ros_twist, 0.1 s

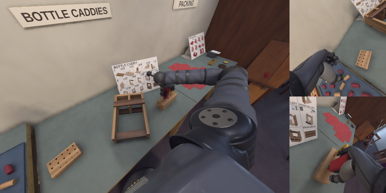R 414 -509 161, -1 -4 -100, 10 -99 4, 72, tips 15 3 124, 21 90 125, 4 91 125, -13 91 121, -28 93 108. L 470 359 313, 0 0 -100, -88 48 0, 38, tips 15 -20 125, 21 -74 125, 4 -73 125, -13 -74 121, -28 -76 109. Base. Head -40 47. Camera 111 -51 672, 52 -44 -73, -64 -76 0

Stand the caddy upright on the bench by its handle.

right_twist: {linear: {x: 0.001, y: 0.000, z: 0.091}, angular: {x: 0.00, y: 0.00, z: 0.00}}
right_gripper: {position: 0.073}
right_thumb: {thumb_x: 0.000, thumb_y: 0.000, thumb_z: 0.000}
right_index: {index_x: 0.000, index_y: 0.000, index_z: 0.000}
right_middle: {middle_x: 0.000, middle_y: 0.000, middle_z: 0.000}
right_ring: {ring_x: 0.000, ring_y: 0.000, ring_z: 0.000}
right_little: {little_x: 0.000, little_y: 0.000, little_z: 0.000}
left_twist: {linear: {x: 0.000, y: 0.000, z: 0.000}, angular: {x: 0.00, y: 0.00, z: 0.00}}
left_gripper: {position: 0.038}
left_thumb: {thumb_x: 0.000, thumb_y: 0.000, thumb_z: 0.000}
left_index: {index_x: 0.000, index_y: 0.000, index_z: 0.000}
left_middle: {middle_x: 0.000, middle_y: 0.000, middle_z: 0.000}
left_ring: {ring_x: 0.000, ring_y: 0.000, ring_z: 0.000}
left_little: {little_x: 0.000, little_y: 0.000, little_z: 0.000}
cmd_vel: {linear: {x: 0.000, y: 0.000}, angular: {z: 0.00}}
head: {pan: 0.00, tilt: 0.00}
